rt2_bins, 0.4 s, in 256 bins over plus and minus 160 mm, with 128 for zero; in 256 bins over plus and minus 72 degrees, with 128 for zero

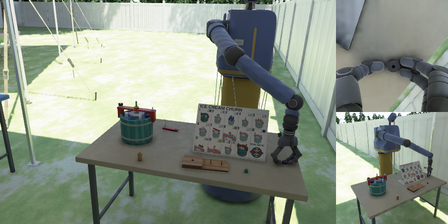R 791 278 6, -2 2 -100, -42 91 3, 36, tips 0 -30 158, 15 28 160, -15 29 160. Base. Camera 2317 -8 822, -91 -24 -35, -26 97 1

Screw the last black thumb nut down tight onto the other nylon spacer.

0 128 128 127 128 128 128 209 128 132 129 128 124 128 128 125 128 128 128 128
